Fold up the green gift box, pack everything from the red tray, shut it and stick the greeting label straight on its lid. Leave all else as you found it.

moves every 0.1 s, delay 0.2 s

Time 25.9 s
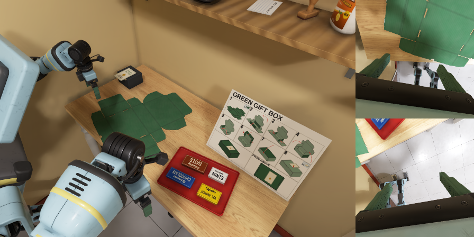C547 R473658319500600500559500419110e435607252 L401681462500600500559500419110e332658476

hold
R500497500 L500497500
R500489500e499492499 L500489500e500491499
R499480500e499484499 L500480500e500482498
R499475500500500499500e498479499 L500474500501500499500e500477497
R500476499e498478500 L500475500e500478497
R500478500500500500500e498478501 L500477500500500500500e500478497
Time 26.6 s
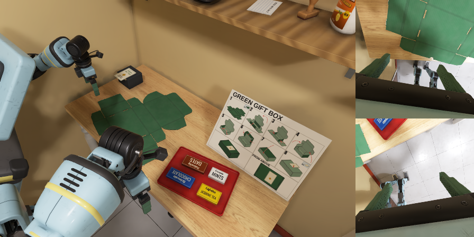C547 R473650319501600500559500419110e434602252 L401673462500600500559500419110e332652476

R500485500e500481501 L500485500e499482498
R501493501500500501500e502487501 L500495500499500501500e498489498
R501500501 L500501500
R501502500
hold
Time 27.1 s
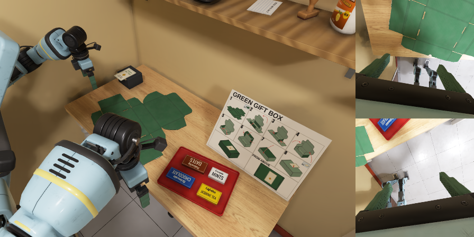C547 R473644320500600500559500419110e434593253 L401667462500600499559500419110e331644474

hold
hold
hold
R501499498500501500500
R501499494500502499500
R502499491500504499500
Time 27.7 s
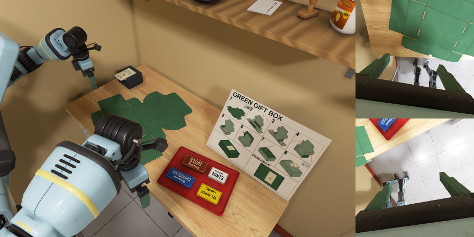C547 R473644319500600500559500419110e434594252 L401667462500600499559500419110e331644474

R503500488500505499500
R504500485500506499500
R504500482501508499500
R504500480501509499500
R504502478501509499500
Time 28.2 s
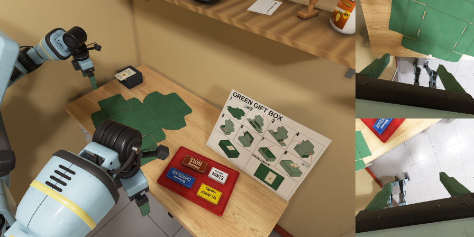C547 R475644313501600500551499414110e432597247 L401667462500600499559500419110e331644474

R504504477501510500500e493511483
R504505475501511500500
R503506475501512500500
R503509476501512500500
R502511477502512500500
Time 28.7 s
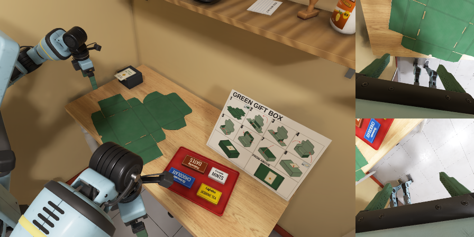C547 R477645300503600502533501406110e429604237 L401667462500600499559500419110e331644474

R501513480502512500500
R501515482502512501500
R501517485502511502500
R501518490502510502500e503529491
R501520495502509501500e506533494
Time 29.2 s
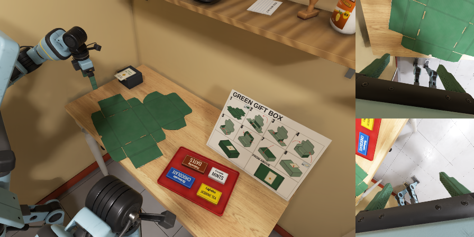C547 R478652289503600506511506401110e428618228 L401667462500600499559500419110e331644474

R501523502502504501500e510536498
R502526515504494501500e516540504
R503528528506484500500
R501530540509479501500e524544516
R496531550511482503500e523543521
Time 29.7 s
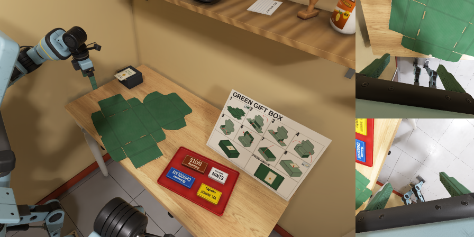C547 R478665292501599512509512401110e435639229 L401667462500600499559500419110e331644474

R491529558511491506500e525539529
R484527563509498509500e525534534
R478522567507501510500e525527539
R472516569505502510500e524522543
R467511568503501510500e523516546
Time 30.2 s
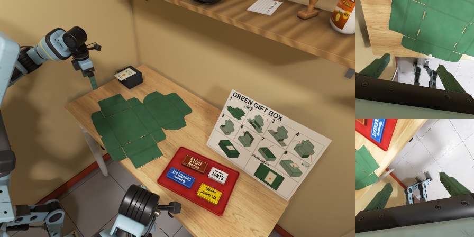C547 R474680321487595529525531409110e448659245 L401667462500600500559500419110e331644474

R463507566501500508500e522509549
R460504562499499506500e520503550
R457501557498499505500e517498551
R455500551496498503500e514493551
R454500544495498501500e511488550
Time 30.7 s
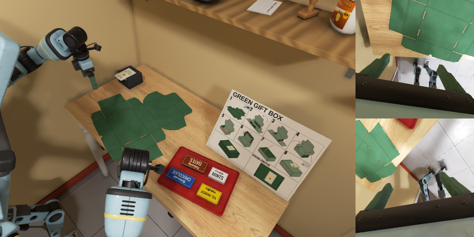C547 R454685357473591530520536409110e460663272 L401667462500600499559500419110e331644474

R455501538495498499500e508484548
R457502532494499498500e505482546
R460503527494499497500e502479544
R463504521494499495500e499477541
R467505516494500494500e496477539
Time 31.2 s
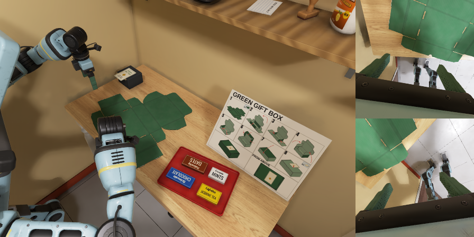C547 R430686379473594519523526406110e464654299 L401667462500600499559500419110e331644474

R471506512494500493500e495477534
R475507509494500493500e493478532
R478508506495501493500e492478528
R483508504496501493500e491480525
R487507503496501494500e493483519
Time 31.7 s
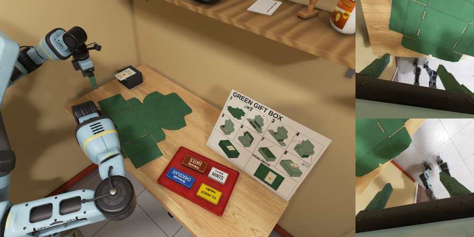C547 R414689386485599508526512404110e461642317 L401667462500600499559500419110e331644474

R489506502497501494500e492485518
R492505501497501494500e492486516
R494505500498501495500e494488511
R496504499498501497500e495491508
R497502500499500498500
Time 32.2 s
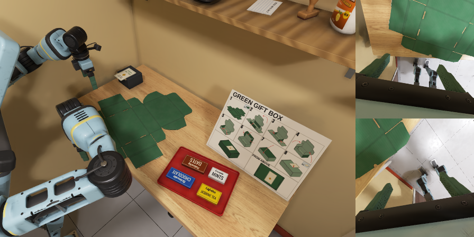C547 R408693388497600501525502403110e457634327 L401667462500600499559500419110e331644474

R499502500
R499501500500500499500
R500500500
hold
hold
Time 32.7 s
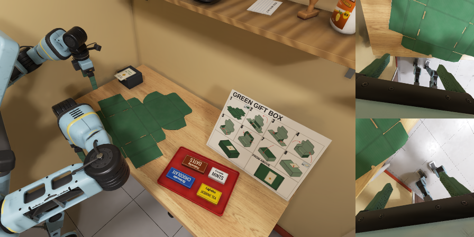C547 R407694387500600500524500403110e456632328 L401667462500600499559500419110e331644474

B501499501
B503495505
B506489510
B509483516
B512478521
B515474525
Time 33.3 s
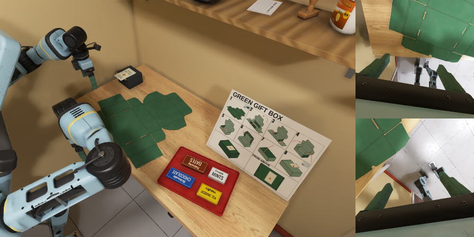C547 R409694388500600500526500403110e460632330 L401667462500600499561499421110e332644472

B518471528
B519468531
B520466533
B521465534
B521465534
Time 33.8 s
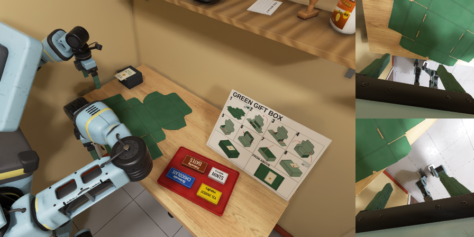C547 R420694389500600500536500407110e477632337 L404667462500600499569500427110e334644465

B520466533
B519467531
B517470529
B515474525
B513478521
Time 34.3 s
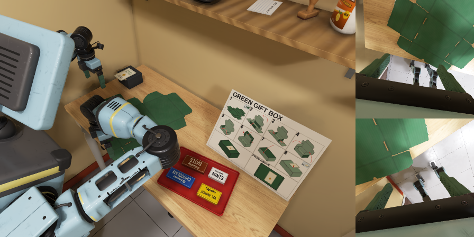C547 R432694391500600500547500412110e495632347 L408667462500600499577500436110e338644456

B510482517
B507488512
B504494506
hold
hold
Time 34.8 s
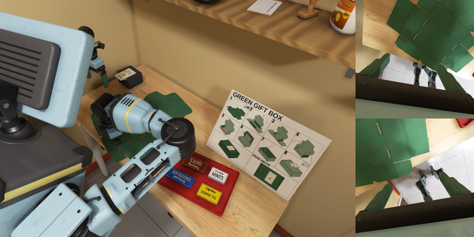C547 R439694393500600500553500415110e503632352 L410667462500600499581500442110e340644453

hold
hold
hold
hold
hold
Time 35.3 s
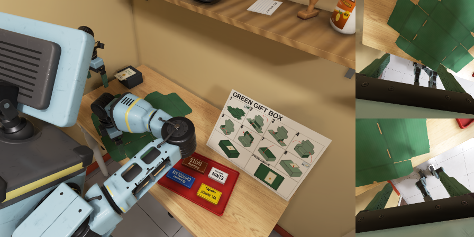C547 R439694394500600500553500415110e503632352 L410667463500600499581500442110e340644453

R500505499500500500474 L490516507500505500475e483498499
R501511499500500500460 L480533514500510500460e469496498
R501514499500500500460 L474540517500511500460e463497496
R501515499500500500460 L474540517500511500460e468503495
R501516499500500500460 L475538516500512500464
